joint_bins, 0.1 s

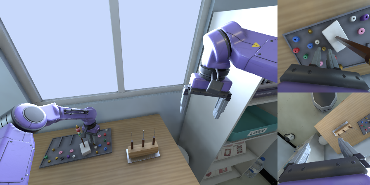R joints 140 24 69 80 90 125 -172, 478 -100 449, 0 0 -100, 0 100 0, 94. L joints 115 37 15 72 -23 -63 18, 544 431 39, -9 0 -100, 0 100 0, 22. Torso joints 719. Base. Camera 138 22 699, 83 21 -51, 24 -97 0

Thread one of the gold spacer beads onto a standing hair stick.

128 128 128 128 128 128 128 255 126 128 128 127 128 129 128 60 128 128 128 128
